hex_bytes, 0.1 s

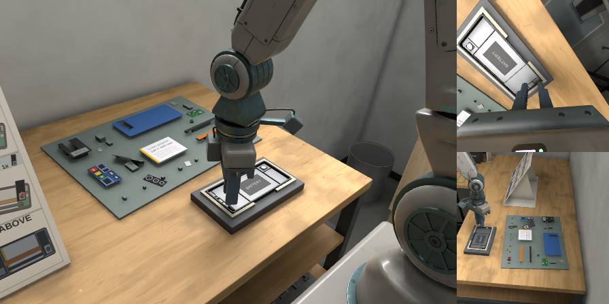R 33 423 499, 0 100 0, 12 0 -99, 19. Camera 479, 4 56 83, 100 -7 0

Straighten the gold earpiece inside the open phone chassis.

81081080D80180167AD3C
